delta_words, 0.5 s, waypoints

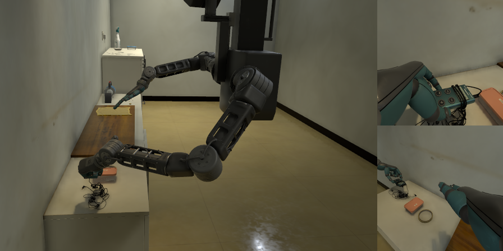R -261 437 1776, 19 90 -39, -90 0 -43, 29, tips 55 104 74, 27 144 96, 4 154 102, -18 145 97. L -366 596 1300, -2 79 61, 100 -2 5, 25, tips 16 -20 124, 16 -75 126, 6 -45 62, -10 -43 55. Base. Camera 715, 1 28 96, 100 -4 0

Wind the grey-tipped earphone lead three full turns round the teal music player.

R right 0 close 1t500500500i500500501m500500500r500500500 L right 69 down 37 away 17 ccw 4 close 15t503473492i503527492m500500500r500501501 B500500500
